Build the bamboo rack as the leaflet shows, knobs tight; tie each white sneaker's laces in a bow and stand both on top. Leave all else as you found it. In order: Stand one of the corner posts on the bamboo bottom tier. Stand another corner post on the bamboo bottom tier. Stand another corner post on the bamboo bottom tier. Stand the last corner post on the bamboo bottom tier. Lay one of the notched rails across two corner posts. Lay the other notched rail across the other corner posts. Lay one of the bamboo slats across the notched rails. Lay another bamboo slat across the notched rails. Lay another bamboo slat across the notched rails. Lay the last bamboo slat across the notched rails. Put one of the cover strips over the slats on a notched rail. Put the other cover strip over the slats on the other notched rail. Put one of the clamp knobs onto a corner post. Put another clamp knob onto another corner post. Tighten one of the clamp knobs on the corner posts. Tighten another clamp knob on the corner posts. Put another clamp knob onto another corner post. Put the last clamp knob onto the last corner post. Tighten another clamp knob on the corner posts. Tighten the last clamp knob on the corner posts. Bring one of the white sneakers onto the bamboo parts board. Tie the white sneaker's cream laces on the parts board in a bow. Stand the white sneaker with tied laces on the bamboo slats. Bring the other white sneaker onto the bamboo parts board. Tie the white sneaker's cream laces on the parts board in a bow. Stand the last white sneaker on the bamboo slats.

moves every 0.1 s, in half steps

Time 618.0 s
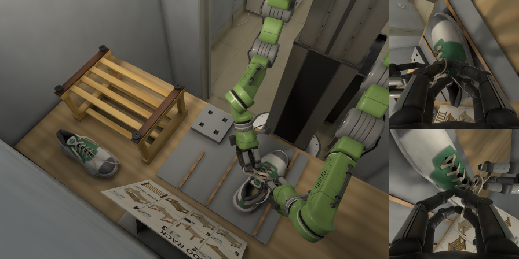C561 R536729340517579441522438424000t519493646i518508647m482507643r482496642e556700445 L553729321483579559522561424000t518502644i518491644m482492647r482508647e608677348

hold
hold
hold
hold
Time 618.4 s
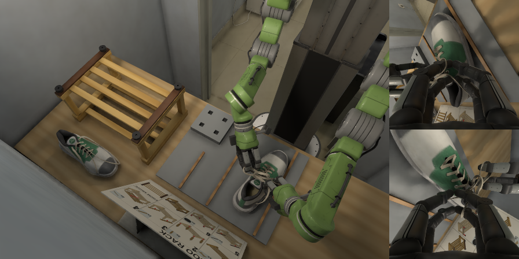C561 R536729340517579441522438424000t519492646i518508647m482507643r482496642e556700445 L553729321483579559522561424000t518502644i518491644m482492647r482508647e608677348

hold
hold
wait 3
R497502504 L506500499
R494504505 L510502497
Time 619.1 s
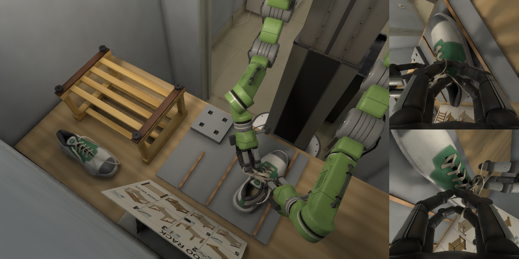C561 R536730340517579441522438424000t519492646i518508647m482507643r482496642e556700445 L554730321483579559522561424000t518502644i518491644m482492647r482508647e608677348

R491504509 L512502496
R491502509 L510502497
L506502499
R499500503
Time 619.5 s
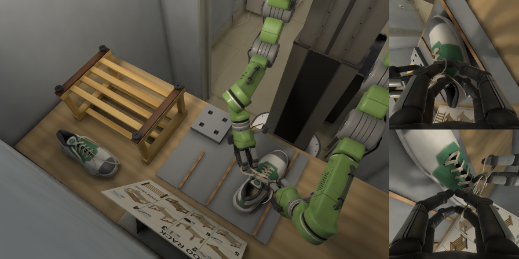C561 R535730341517579441522438425000t519492646i518508647m482507643r482496642e556700446 L555730320483579559522561424000t518502644i518491644m482492647r482508647e608678348

L503498501
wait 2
Lr500503500
Lr500508499
Lr500508499
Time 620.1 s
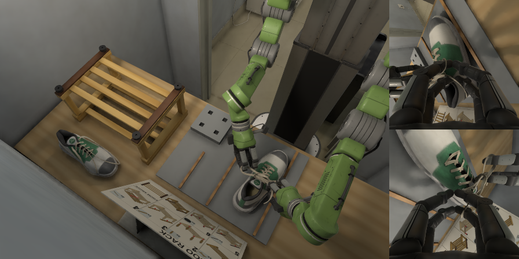C561 R535730341517579441522438424000t519492646i518508647m482507643r482496642e556700446 L555730320483579559522561424000t518502644i518491644m482492647r482510646e609678348

Lr500510500
Lr500512501
Lr500512501
Lr500512500
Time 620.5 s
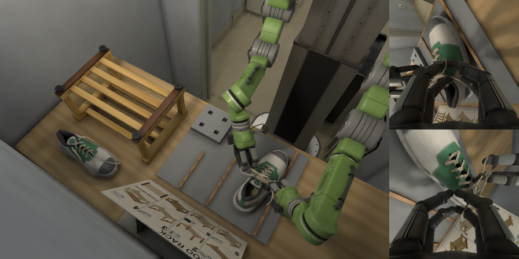C561 R535730341517579441522438424000t519492646i518508647m482507643r482496642e556700446 L555730320483579559522561424000t518502644i518491644m482492647r482521646e609678348

Lr500508500
hold
hold
R500494500503500485500 L502492504497500515500
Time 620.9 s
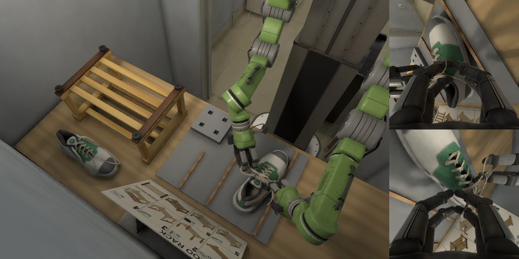C561 R535730341517579441522438424000t519492646i518508647m482507643r482496642e556700446 L555730320483579559522561424000t518502644i518491644m482492647r482531647e609678348

R499488498508500471500e489496483 L503488505493500531500e533524524
R498484496508500464500e473486460 L505486506490500537500
R498484496510498463500 L504484507490500537500
R498486496512500462500 L504486507490500537500
